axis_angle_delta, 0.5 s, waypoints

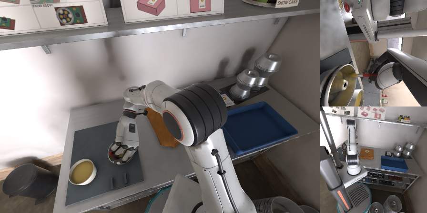R 113 465 1027, -65 35 -68, -57 -82 12, 7, tips 20 51 176, 34 78 178, 9 80 179, -14 61 79, -31 59 72. Base. Head 26 50. Camera 10 192 1645, 58 28 -77, 44 -90 0

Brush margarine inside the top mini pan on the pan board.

position: 0.1 2.9 0.1; rotation: -0.38 0.92 0.09 0.3; gripper: 0.0; thumb: 0.5 2.1 -0.7; index: -0.3 -1.3 -0.5; middle: 0.0 -0.9 -0.4; ring: 0.0 0.0 0.0; little: 0.1 0.0 0.0
base: 0.0 0.0 0.0
